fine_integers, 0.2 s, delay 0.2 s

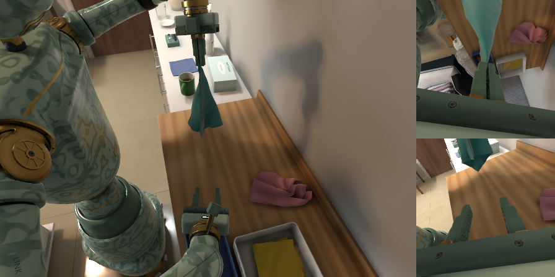R 423 -247 165, 22 92 -33, 97 -24 -1, 45. L 465 46 393, -1 -39 -92, 89 -41 17, 2. Base. Camera 371 -551 767, 12 63 -77, 98 -20 -1
42333,-24704,16514,-16537,-12908,-11738,4526,46457,4649,39260,23755,14656,-3031,188,0,0,0

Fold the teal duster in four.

42432,-22677,16537,-16220,-12581,-12049,4226,46456,4661,39263,23745,14668,-3033,0,25,-17,0
